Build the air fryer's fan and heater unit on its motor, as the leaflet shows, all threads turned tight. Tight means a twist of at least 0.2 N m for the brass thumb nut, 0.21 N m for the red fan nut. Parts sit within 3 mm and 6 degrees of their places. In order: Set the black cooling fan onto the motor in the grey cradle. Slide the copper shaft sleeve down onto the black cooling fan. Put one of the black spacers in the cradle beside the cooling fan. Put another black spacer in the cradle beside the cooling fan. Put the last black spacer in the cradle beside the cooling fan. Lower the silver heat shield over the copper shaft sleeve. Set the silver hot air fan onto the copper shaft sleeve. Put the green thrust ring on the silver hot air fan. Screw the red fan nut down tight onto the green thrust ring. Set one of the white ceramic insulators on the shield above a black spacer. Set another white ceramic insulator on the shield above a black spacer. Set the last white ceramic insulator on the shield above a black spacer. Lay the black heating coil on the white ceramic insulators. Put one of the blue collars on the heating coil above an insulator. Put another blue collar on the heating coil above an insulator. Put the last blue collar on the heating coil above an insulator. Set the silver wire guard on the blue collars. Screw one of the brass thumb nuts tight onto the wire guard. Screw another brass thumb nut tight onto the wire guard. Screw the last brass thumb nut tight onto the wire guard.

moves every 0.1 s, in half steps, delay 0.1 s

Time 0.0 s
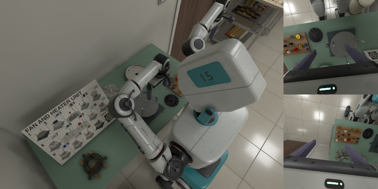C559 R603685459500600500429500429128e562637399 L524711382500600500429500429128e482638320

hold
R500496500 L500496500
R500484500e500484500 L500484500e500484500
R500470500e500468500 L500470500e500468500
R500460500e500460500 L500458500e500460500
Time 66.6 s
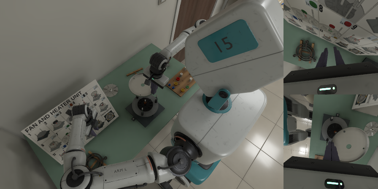C559 R519704374498600502425497567000e576635425 L435729325500600500519500598026e454639256

R511506418500508500500
R506510447500506502500
R503512472
R501510490
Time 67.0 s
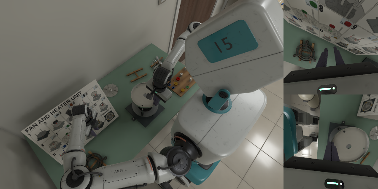C559 R521706358498600503429497571000e566633418 L435728325500600500519500598026e454639256

R500506498
hold
hold
hold
R500502502
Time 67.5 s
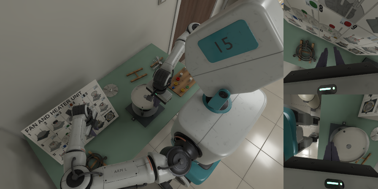C559 R521707357498600502429497571000e565634417 L435728325500600500519500598026e454639256

R498506502
R498510500
R500510500
R500508500
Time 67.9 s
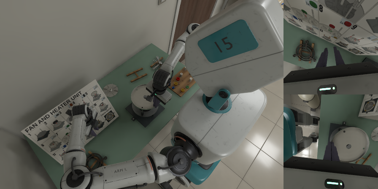C559 R521709357498600502429497571000e565635418 L435729325500600500519500598026e454639256

R500506500
R500506500
R500504500
R500502500
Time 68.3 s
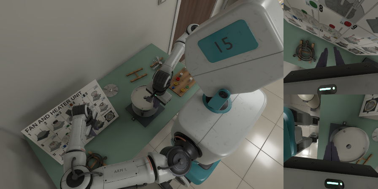C559 R521710357498600502429497571000e565636418 L435728325500600500519500598026e454639256

hold
hold
R500500500
R500514500
R500532500
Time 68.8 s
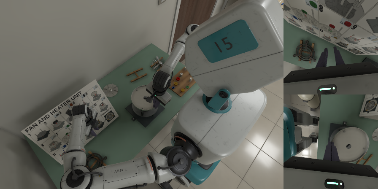C559 R521711357498600502429497571000e565636418 L435728325500600500519500598026e454639256

R500550500
R500560500
R500550500
R498534500
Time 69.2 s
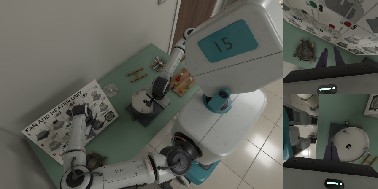C559 R521724357498600502429497571000e563643418 L435729325500600500519500598026e454639256

R500518500
R500508500500500500514
hold
hold
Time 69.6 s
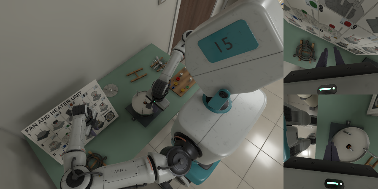C559 R521726357498600502429498571000e563644417 L435728325500600500519500598026e454639256

hold
hold
hold
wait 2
R500486500 L511496509500500502500
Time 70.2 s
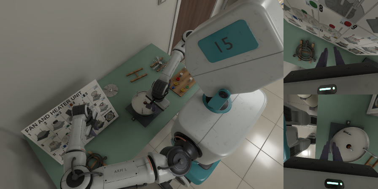C559 R521727357498600502429497571014e563644417 L435728325500600500519500598026e454639256

R500470502500500500519 L525490524500500504500
R508446517 L545480543503500508500
R518428534 L565474559503500512500
R530424553 L578468574504500516500
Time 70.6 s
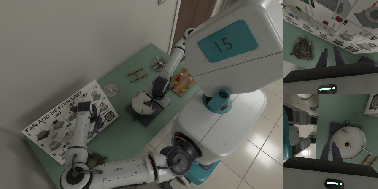C559 R522717360498600502429497571032e567638421 L443726332495600501519500598026e453636261

R540434570 L585464579504500516500
R551466581498500498500 L587464579501500514500
R559500584 L583468582501500514500e511464603
R568522587 L568478591504500516500e522468614
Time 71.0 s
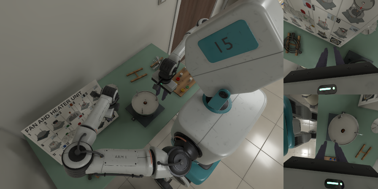C559 R532707376498600501429498571033e588636431 L461718350483599503519501598026e454629282

R571532585e614518532 L547490600504500518500e529484618
R575536582 L509512606504500516500e529504605
R577534580500500498500 L473534607505500512500e528524592
R582536574 L449550604505500510500e527540580
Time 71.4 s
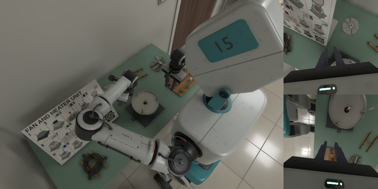C559 R546713393498600501429498571033e608639436 L469717369472596505519501598026e459628301

R586538569 L438554597503500510500
R589536565 L434554594503502512500
R593534560 L433554592503502512500
R597534556500500498500 L438548583503500510500
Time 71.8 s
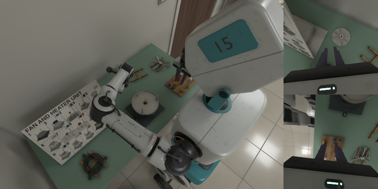C559 R565721409499600500429499571033e636646434 L457728392465593506519501598026e466638319

R598534550 L449540570505500508500
R585532541 L463526546505502508500
R568528531 L475516527503502506500
R545520521 L483508514
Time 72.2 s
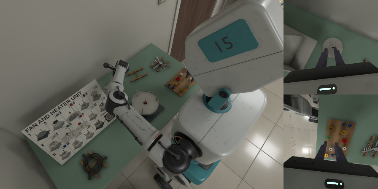C559 R587729421499600500429499570033e664650419 L446737408459591508519500598026e477651332

R526514513 L491506507
R511510505
R502506502500502498500
hold
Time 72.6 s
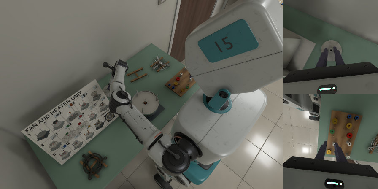C559 R592732423499600500429500571033e666650417 L445738409459591508519500598026e478653333

hold
hold
L500514500
L500530500
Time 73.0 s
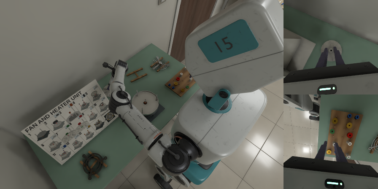C559 R592732423500600500430500571033e666650417 L444738409459591508519500598026e478653333

L500534498
L500528500
L500518500
R500502500 L502510500
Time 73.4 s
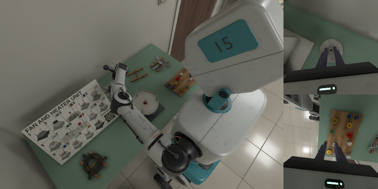C559 R592732423500600500430500571033e666650418 L444744409459591508519500598026e479657334

hold
hold
L500500500500502500474
hold
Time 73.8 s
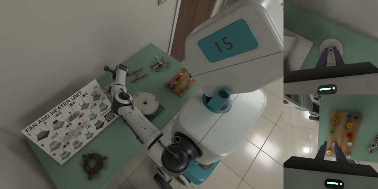C559 R592733423500600500430500571033e666650418 L445746409459591508519500598026e479658334

hold
hold
hold
hold
L500486502
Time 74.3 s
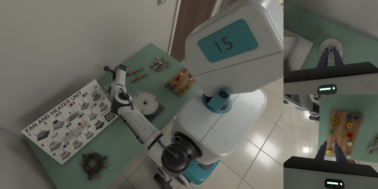C559 R592733423500600500430500571033e666650418 L444746409459591508520500598021e479657334

L502470500
L513452491500506500500
L528438483500514500500
L545430473500530500500
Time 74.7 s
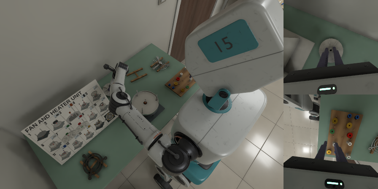C559 R592733423500600500430500571033e666650418 L446740408459591509522500598021e476652331

L561428465498546500500e453418439
L570426458498550498500
L574424456498550498500
L576422456498552498500
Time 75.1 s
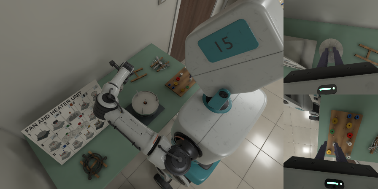C559 R592733423500600500430500571033e666650418 L458724401463590522550500587021e466635319

L576424456498552498500
L583434453498554498500
L591450448498556500500e485466439
L596472441500558500500e490474447
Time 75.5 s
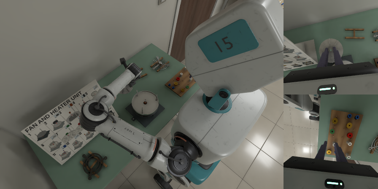C559 R592733423500600500430500571033e666650418 L476707391475591534580500560021e461624304

L602490439500558498500
L597502443498556498500
L585512449498552498500
L562526463498540498500
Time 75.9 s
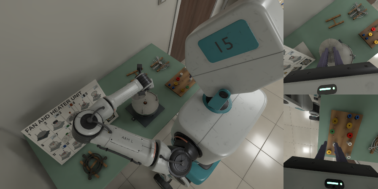C559 R592732423500600500430500571033e666650418 L497704378491590542598501521021e459621294

L536538480500524498500
L517538490500512500500e497516508
L506528497500504500500e499508508
L502516500
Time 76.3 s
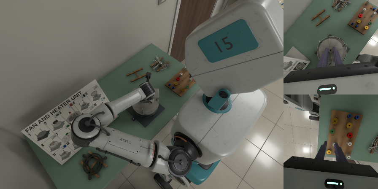C559 R592732423500600500430500571033e666650418 L507711373500591542600500499021e457626293

L500508500
hold
hold
hold
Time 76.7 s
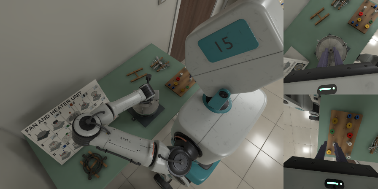C559 R592733423500600500430500571033e666650418 L507713373500591542600500499021e457626294

L500502500
L500506500
L500508498
L500508498
L500508500
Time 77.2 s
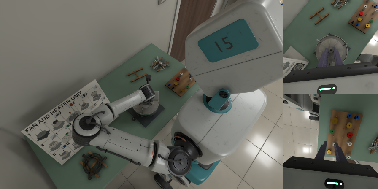C559 R592733423500600500430500571033e666650418 L507715372500591542600500500021e457627294

L500506500
L500504500
hold
hold
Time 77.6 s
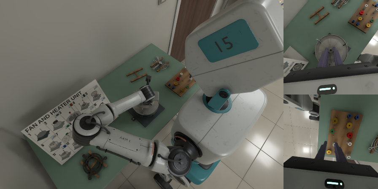C559 R592733423500600500430500571033e666650418 L507716372500591542600500500021e457628294

L500514500
L500526500
L500528500
L500524500
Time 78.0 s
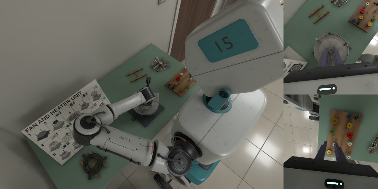C559 R592733423500600500430500571033e666650418 L507720372500591542600500499021e456631296

L500516500
L500508500500500500510
L498502500500500500505
hold
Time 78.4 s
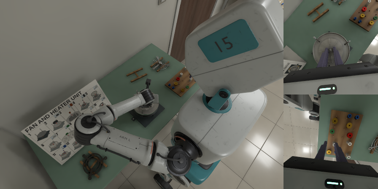C559 R592733423500600500430500571033e666650418 L507723373500591542600500499021e456633296

L500500500
hold
hold
hold
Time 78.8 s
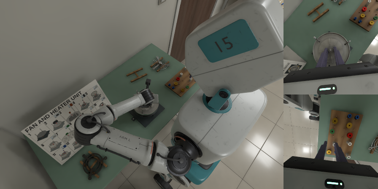C559 R592733423500600500430500571033e666650418 L507723373500591542600500500026e456633296

hold
L500484500e504484498
L500466500500500500540e505472491
L498442498500498500540e506462481
R500498500 L491428493498496500540e505456471
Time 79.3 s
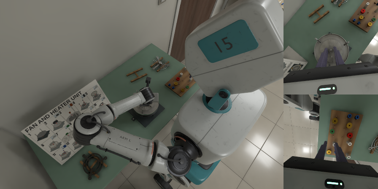C559 R592733423500600500430500571033e666650418 L507717372500591542600500500029e457630295

R500492500 L478438480496492500540
R496488496 L462460466494488499540
R484496484 L436480443490480499540
R473510473 L414496425488472499540e490504407
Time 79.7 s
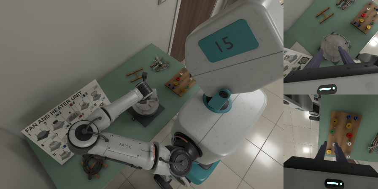C559 R591731421500600500430500571033e665650418 L497705364496593537599500510066e456623281

R466522467 L406504415486470498540e496510402
R464528466 L406510411486468498538e500522401
R475524476 L410524411486470498500e502532407
R489518487 L414536411485472496500e507540413
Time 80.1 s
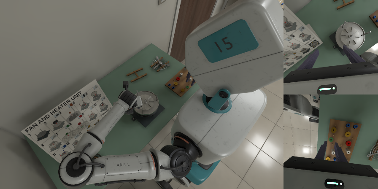C559 R584736415500600500430500571033e656651425 L477708345491596527594499533118e456628259

R495510494 L418544410487472495500e513544418
R498506498 L422548410487472495500e518546420
L424548408487472495500e521558429
L426548405487470495500
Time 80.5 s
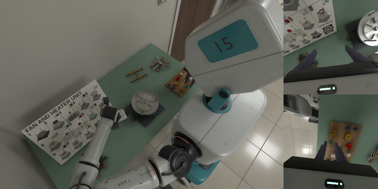C559 R583738414500600500430500571033e655652425 L460718325492598516585499552125e460639240

L428546405487470495500
L431546405487472493500
L433546405489472493500
R500500500 L435544404491472493500
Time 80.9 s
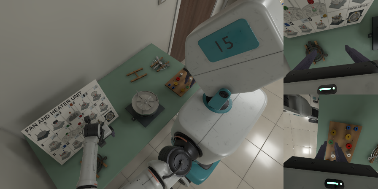C559 R583738414500600500430500571033e655651425 L446727306495600507573499568125e465646230

L444540413491474491500
L456536428491476493500
L469528451494484497500
L481520474
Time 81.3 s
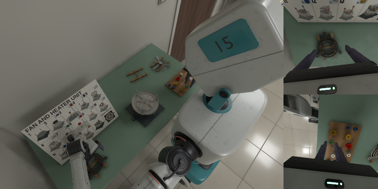C559 R583738414500600500430500571033e655651425 L435736288500600501559499581125e470649224

L493512489
L498506496
hold
hold
